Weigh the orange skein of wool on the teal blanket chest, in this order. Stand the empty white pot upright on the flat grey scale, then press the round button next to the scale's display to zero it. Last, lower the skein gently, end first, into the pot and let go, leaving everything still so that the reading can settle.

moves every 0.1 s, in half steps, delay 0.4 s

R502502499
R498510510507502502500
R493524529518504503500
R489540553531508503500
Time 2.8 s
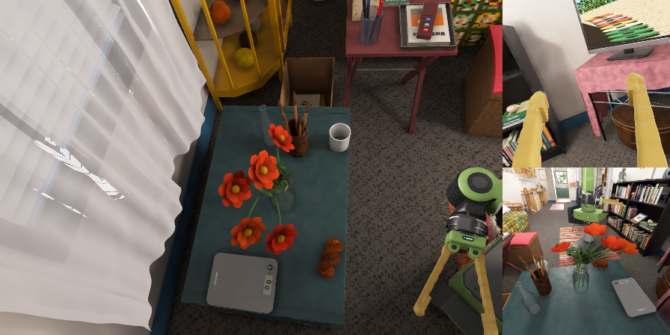C560 R562679261466507406406510534096e642565297

R483552571541512505500
R481560583548512507500
R480566592555512507500
R479570597558514507500
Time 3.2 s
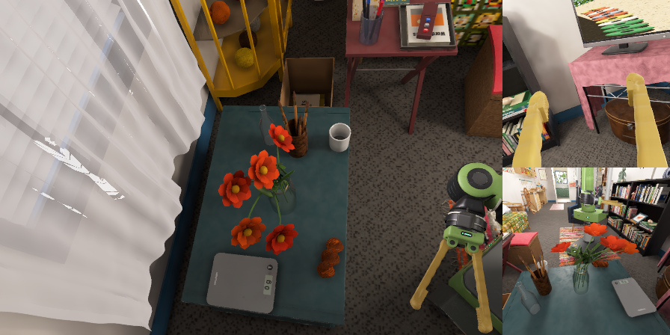C560 R560683265465514408407505536096e643565298

R481568599558514507500
R478568602558512507500
R479566600559512506500
R479566600559512503500
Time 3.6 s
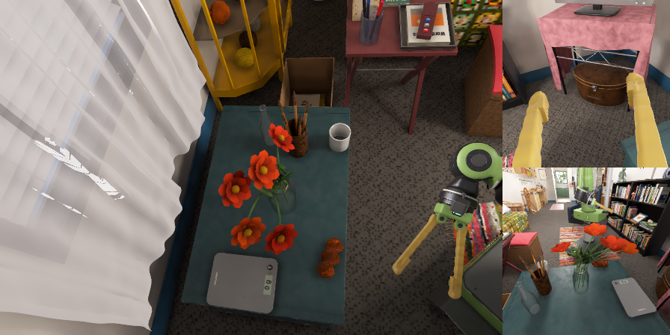C560 R556697285455545423411484543096e651562299

R480564602559510503500
R479562603561508502500
R480560605561508502500
R480560605561508499500
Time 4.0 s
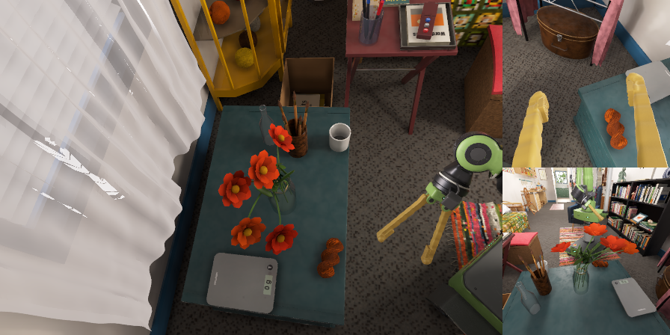C560 R552709304448566446415466540096e653561299

R483560605560506494500
R484558604560504492500
R487558607559504487500
R487560604558504486500
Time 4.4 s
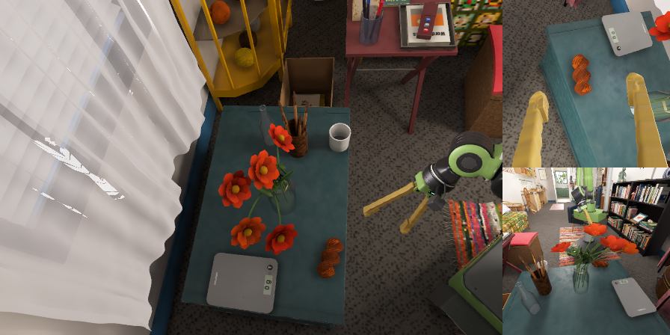C560 R547723328445582483417450525096e648563301

R486558602557504484500
R486558602556504480500
R484556604553504477500
R484556604551502474500
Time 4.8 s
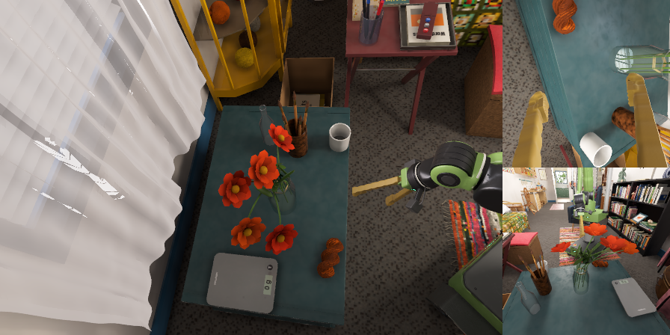C560 R544735350452586518413450506096e636570305

R484556604551504471500
R486554602548504471500
R485554601545506470500
R488550593540506473500
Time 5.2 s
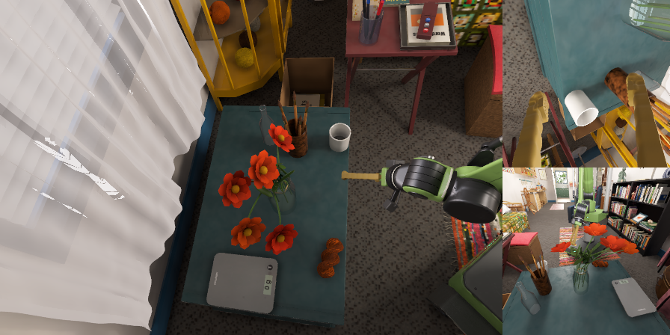C560 R542745369463581546408462493096e624580309

R491548583534506475500
R496542571523506481500
R496538555515504487500
R498526535
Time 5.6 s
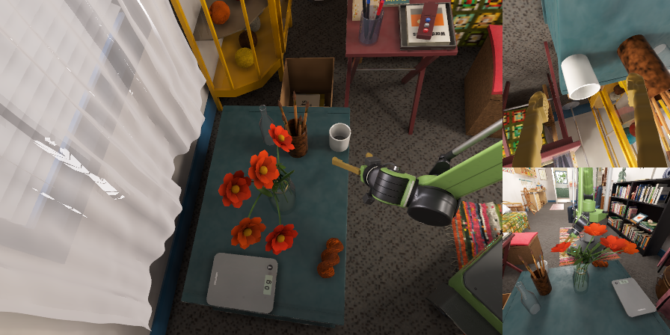C560 R538756391480567571402486486096e607598316

R500512516
hold
hold
R500502500
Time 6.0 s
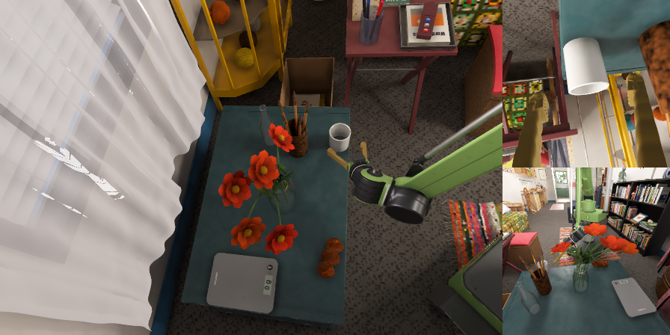C560 R537765405490558581401500488096e598616323

R497512515
R494526534
R493536548
R492538553502500499500
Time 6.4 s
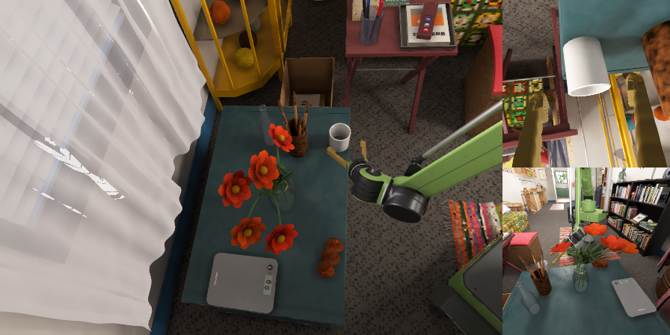C560 R537765406490558581401500488096e598616324

R495536553
R495534548
R498526538
R498520525501500502460
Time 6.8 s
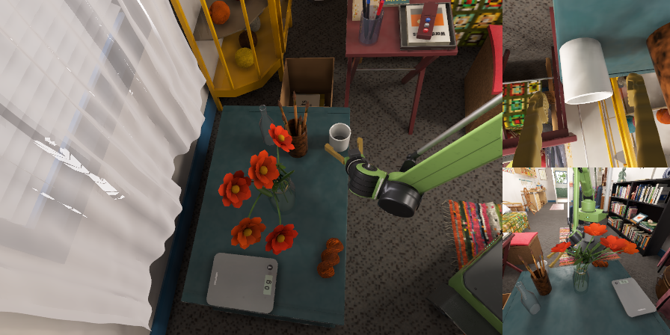C560 R536772415490558581401500488096e597623329

R500512516501500502460
R501506507500500500460
hold
R500500500500500500460
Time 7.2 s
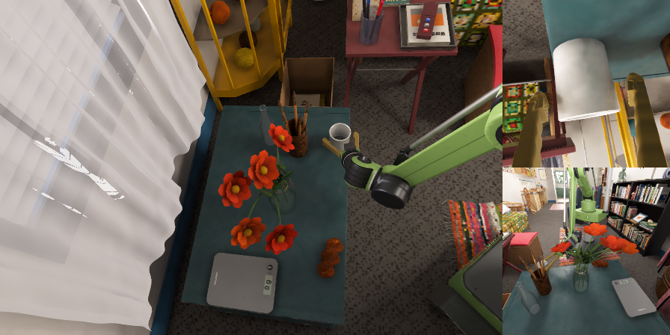C560 R535777423490557581401500488096e596630334

R500500500500500500460
R502500499500500500460
R502500499500500500490
R502500499500500500490
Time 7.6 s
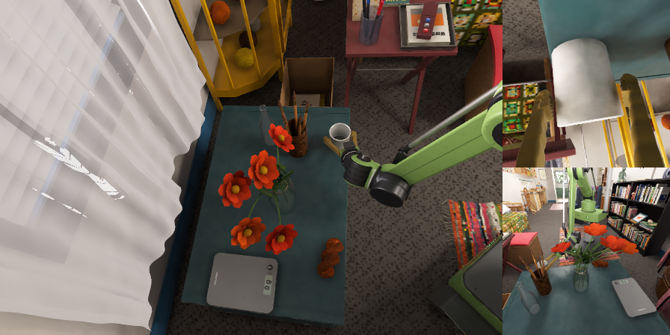C560 R535778424490557581401500488079e596631335

R500500500500500500490
hold
hold
hold
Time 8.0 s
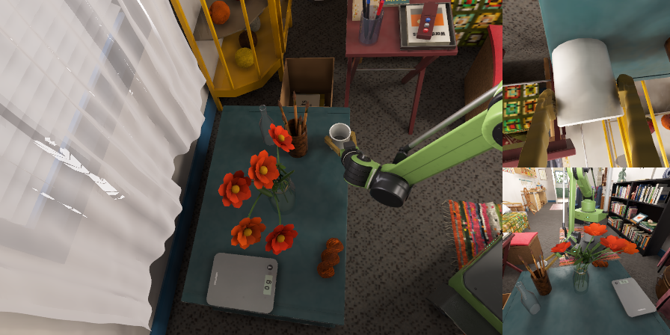C560 R535778424490557581401500488075e596631335

R500478497
R499456493
R490442472500496500500
R477446447501492502500
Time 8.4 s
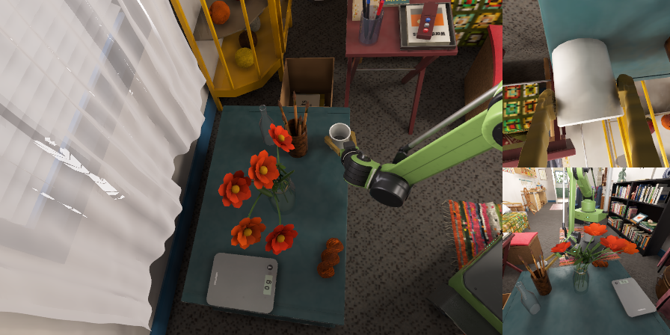C560 R535778424490557581401500488074e596630335

R466460421501488502500
R462476404500484500500
R460488398500484500500
R462490394500484500500
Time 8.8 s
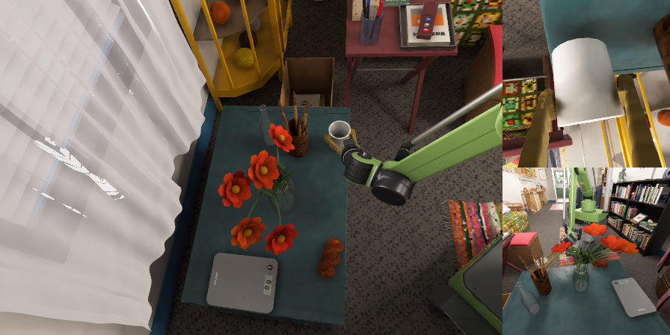C560 R532768419488558581401500485074e598621330

R460494395500482500500
R459492394500482500500
R457492395498482501500
R457492395498482501500
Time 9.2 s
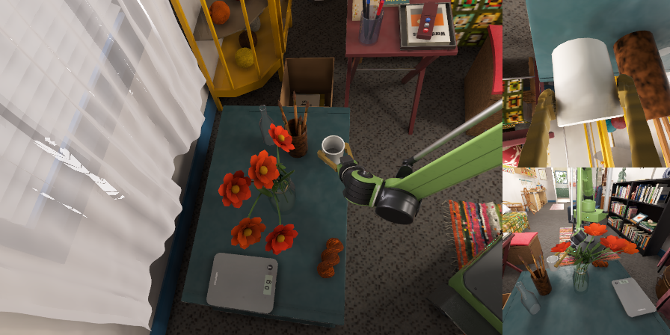C560 R525765401480557580403500476074e596617322

R457492398500482500500
R456492396500482500500
R454492398500482500500
R454492398500482500500
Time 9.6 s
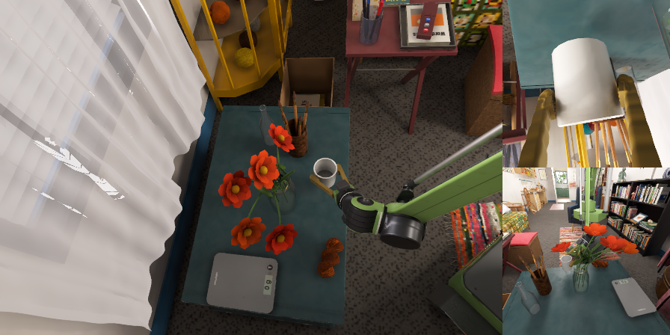C560 R515763377469557576407500462074e592614307

R454492398500484500500
R452492397498484501500
R450494399498482501500
R447494401500482500500
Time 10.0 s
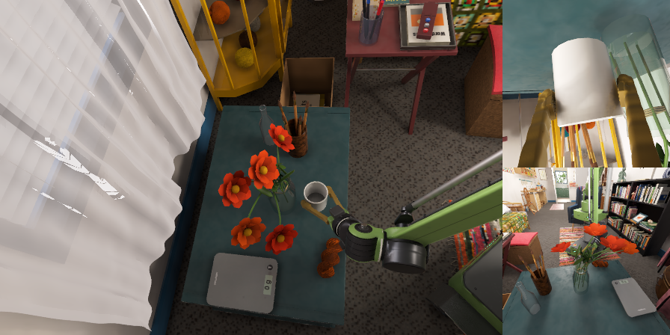C560 R507761358461557572412501453074e590613298

R444494404501482502500
R438496406501482502500
R430498412498482501500
R422498419498482501500
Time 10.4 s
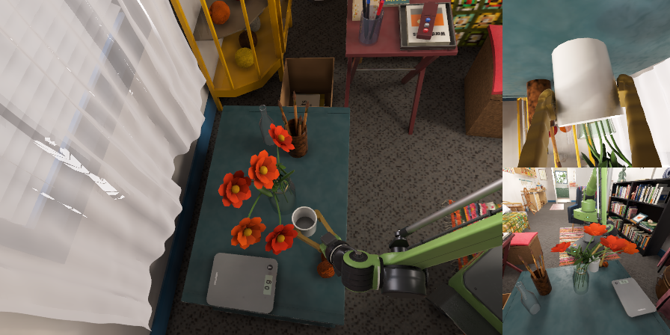C560 R495760334452557567419501441074e589612283

R414498431500482500500
R408500441501482502500
R401498452500482500500
R396498462498482501500
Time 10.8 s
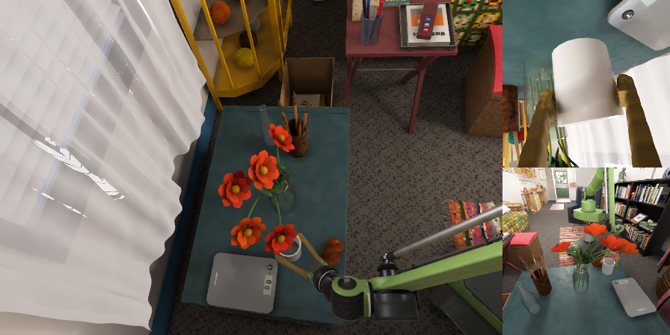C560 R483759318445557561426500433074e587613276

R398498470498482501500
R403500474500482503500
R417504481500484503500
R430514485500488503500
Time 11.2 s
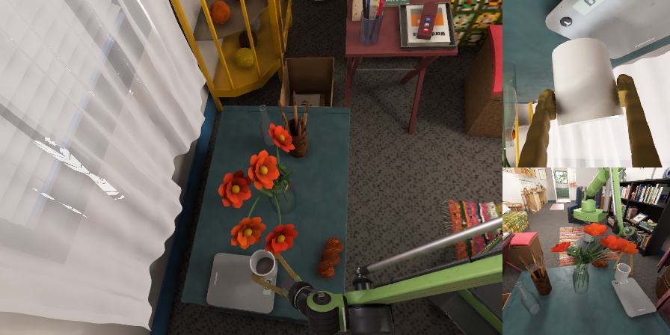C560 R460759306438558554435501424074e584620271

R452526493500492500500
R476534496500494500500
R493524501
hold
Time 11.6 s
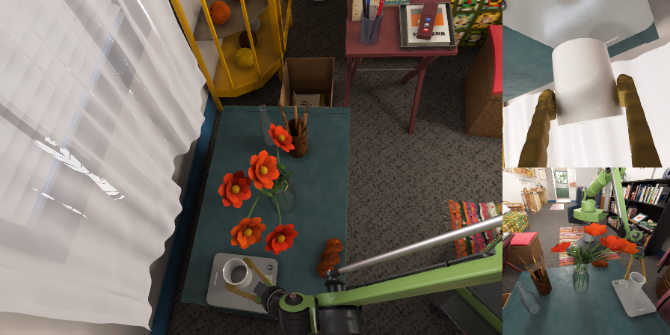C560 R444760301433558547442500418074e581626271

hold
hold
R500514500
R500528500
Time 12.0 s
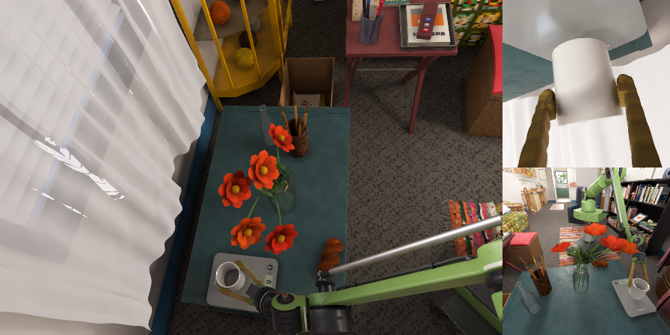C560 R438765300431557545445500416074e578633271

R500536500
R502532499
R502526499
R502518499
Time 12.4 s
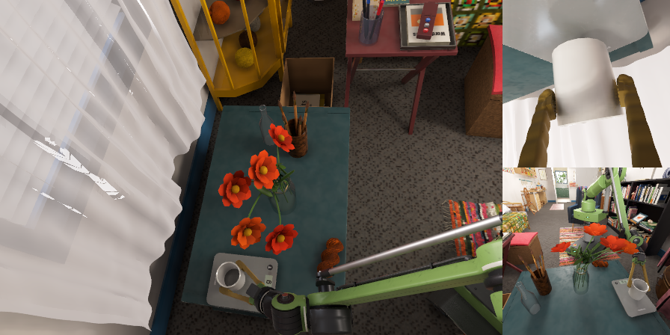C560 R438767300432558545445500416074e578634271

R502508499
R502502499
hold
hold
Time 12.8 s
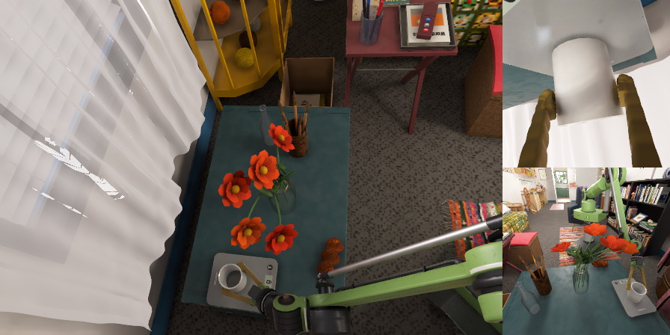C560 R438773300431557545445500416074e576640271

R500500500500500500521
hold
hold
hold
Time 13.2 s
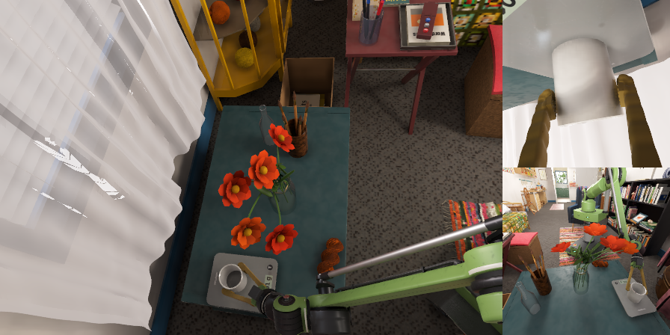C560 R438774300431557545445500416074e576641271

hold
hold
hold
hold
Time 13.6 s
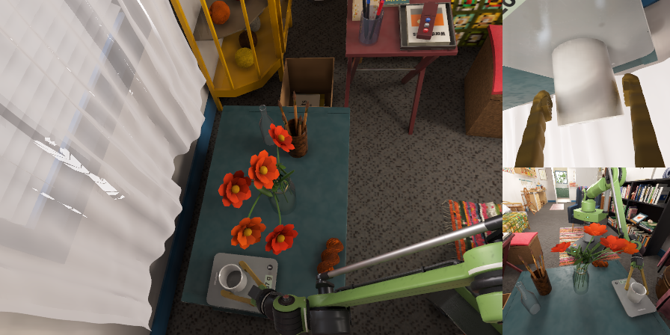C560 R438774301432557545445500416095e576641271

R515488490
R530476480
R544464472
R554466474
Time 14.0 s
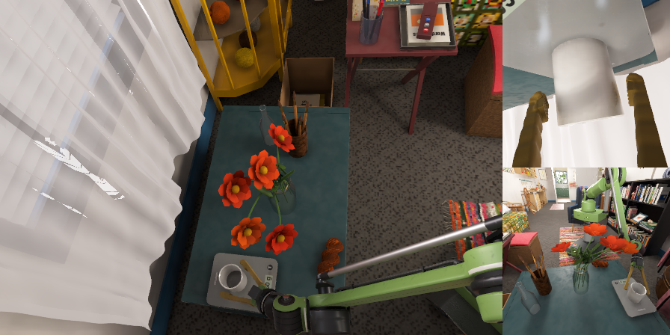C560 R438774301432557545445500416096e576641271

R566478492
R574500517501500502460
R572516539503500500460
R562522550503502500460
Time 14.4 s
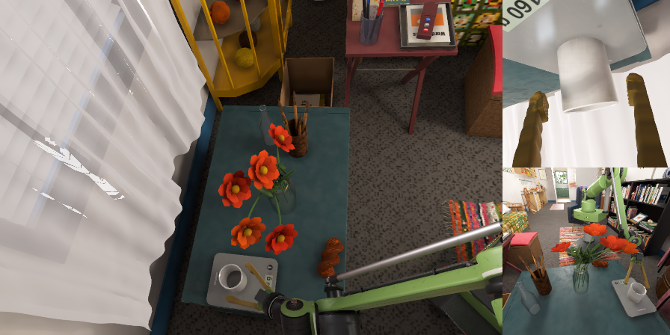C560 R445768297431557545446500416096e578634269

R548518551500502500460
R534516550499502498460
R521518537497500497460
R511526522497500497460
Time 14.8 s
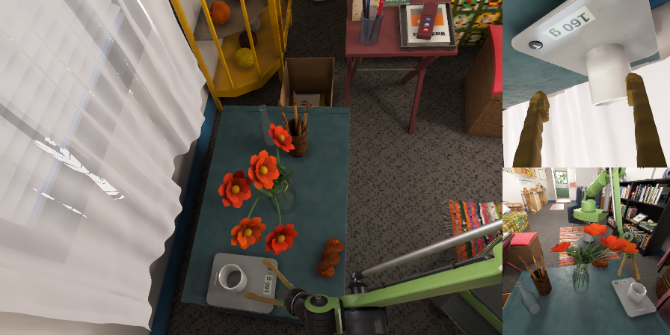C560 R459768301431556545446501416091e581627270

R506518511499500498460
R501508502500502500460
R502500499500502500460
R500502497500500500465
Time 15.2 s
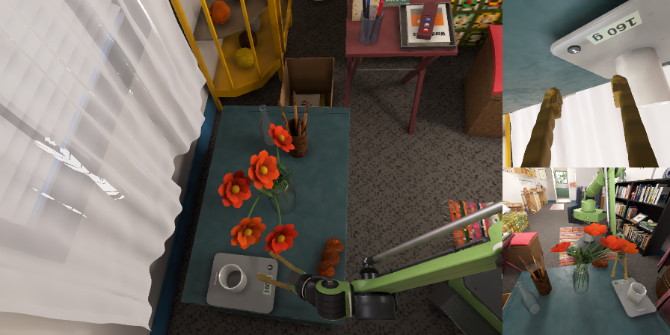C560 R466773310431557545446500416053e580628277

R502500499
hold
hold
R502516499
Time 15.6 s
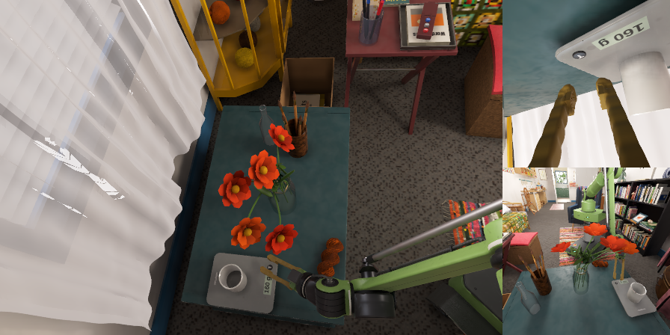C560 R466774311432557545445500416017e580629277

R503532497
R503542497
R503538497
R502534499
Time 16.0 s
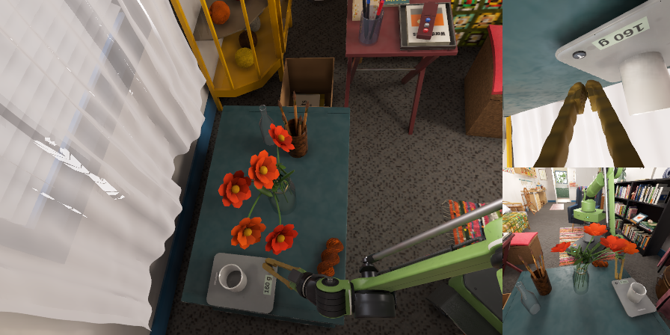C560 R466774311431557545445500416000e580629277

R502526499
hold
hold
R503486500
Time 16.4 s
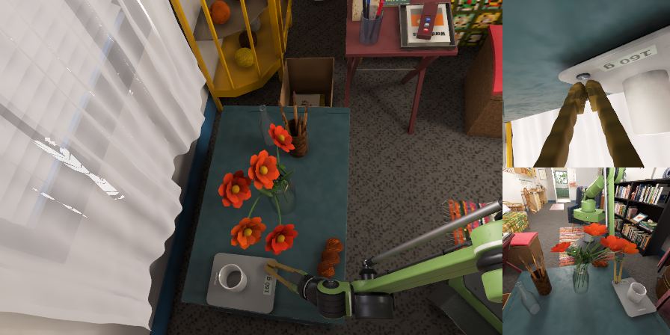C560 R466782310431557545445500416000e578635277

R506464501499496496540
R523460502500484490540
R539476504500470484540
R552492509500462484540
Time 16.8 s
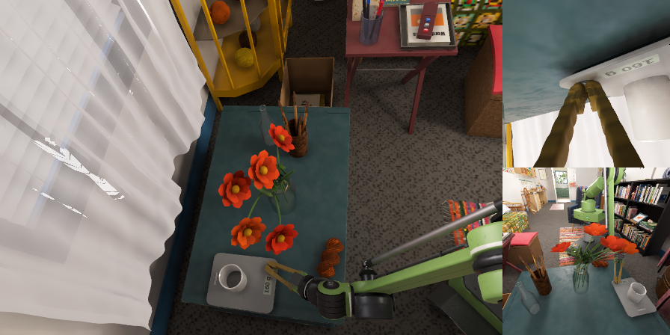C560 R466783310431557545445500416000e577637277

R553498511500458484540
R550500516499458486540
R548496520497458487540
R547492526495458488540
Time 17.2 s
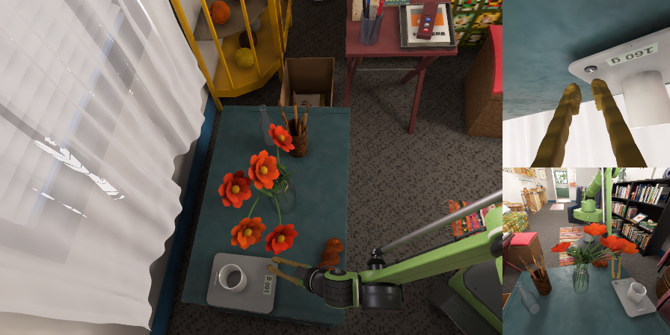C560 R474777311430564532461504408022e582625283

R547490531495456488533
R549486535495454491500
R555486538493452495500
R564486540492448499500
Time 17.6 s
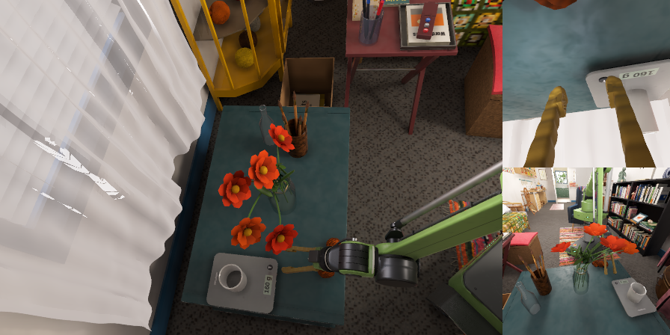C560 R482777314430570513487506401053e585620292

R571486542491442502500
R580486543494438505500
R587488545494434508500
R588488544494432508500
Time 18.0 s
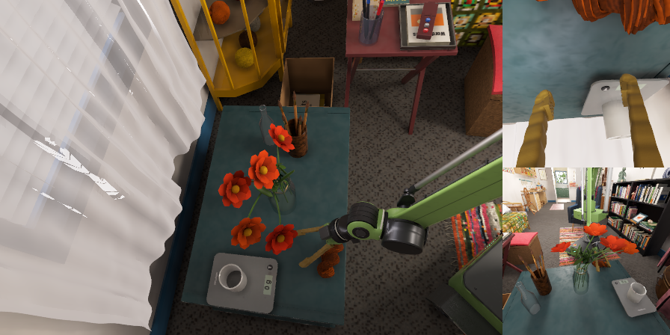C560 R495774323434573484525501403082e594614312

R585490544494432505500
R577494537494438505500
R565500529494446502500
R542514507496460501500
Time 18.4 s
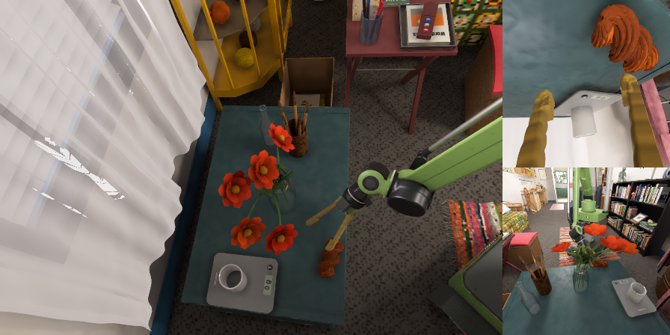C560 R512770332444568453565500424082e602614330

R520526486497472500500
R506522485
hold
R502502499500498500500
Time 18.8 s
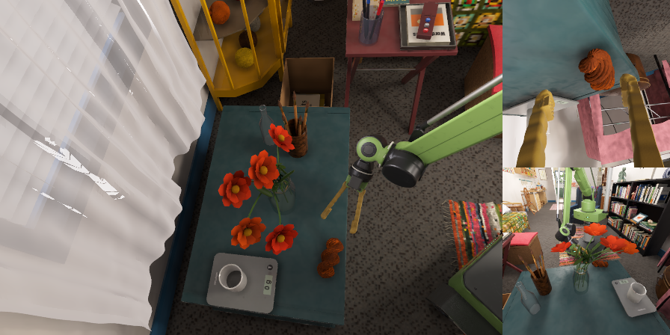C560 R525769338462565434587500450082e606617339

hold
R502502499500500500500
R500502497
R495512488
